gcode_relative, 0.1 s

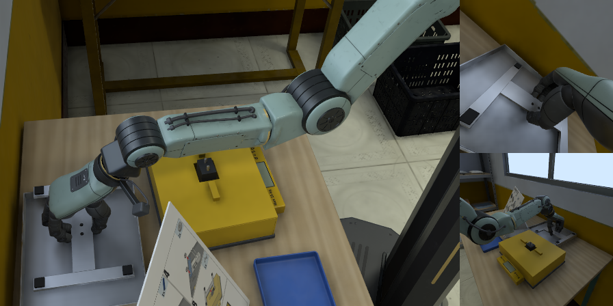R 629 437 35, 4 -8 -100, 87 49 0, 34, tips 20 29 149, 31 82 150, 8 82 150, -13 49 73. Base. Camera 241 959 951, 14 -66 -74, -95 -30 8

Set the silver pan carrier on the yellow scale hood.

G91 G1 X0.0 Y-0.5 Z5.2 A0.0 B0.0 C0.0 S18.9
